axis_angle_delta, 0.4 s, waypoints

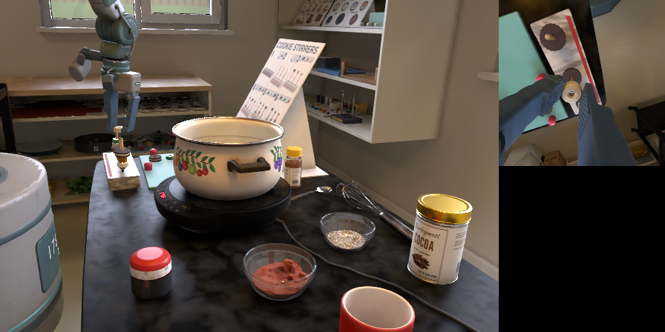R 283 425 131, -10 7 -99, -83 54 12, 27. Base. Camera 284 -710 397, 29 90 -32, 95 -30 2

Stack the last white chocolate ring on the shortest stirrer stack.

position: -0.1 0.0 -3.6; gripper: 2.2
base: 0.0 0.0 0.0
